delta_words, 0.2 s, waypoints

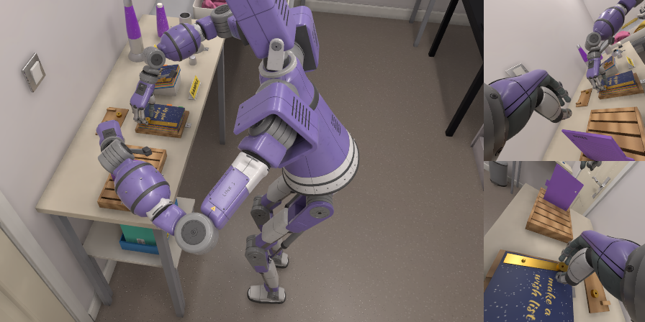R -329 1102 1127, 0 100 1, -49 1 -87, 25, tips 15 27 124, 24 67 125, 6 67 125, -10 40 66. L -365 956 875, -18 89 42, 36 46 -81, 13, tips 15 -33 124, 24 -61 125, 7 -61 125, -10 -40 66. Base. Camera 2012, 1 77 64, 100 -2 0

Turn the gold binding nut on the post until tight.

R near 1 ccw 25 close 1t500500500i500500500m500500500r500500500 L right 0t500500500i500500500m500501500r500500500 B500500500
